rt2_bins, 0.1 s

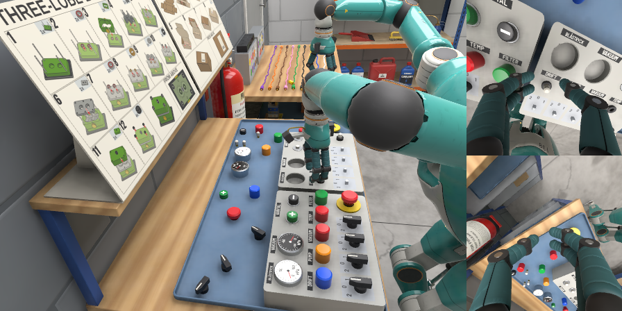R 408 -440 990, 1 0 -100, -86 50 -1, 16, tips 0 -17 146, 12 16 147, -12 16 147. L 431 71 924, 0 0 -100, 33 -94 0, 40, tips 0 34 149, 12 -24 147, -12 -23 147. Base. Camera 461 786 1435, 20 -82 -54, -98 -19 -8

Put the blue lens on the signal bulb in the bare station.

0 128 128 128 128 128 128 222 128 128 128 128 128 128 128 128 128 147 127 127 128 128 128 184 128 128 128 128 128 128 128 128 128 128 128 128
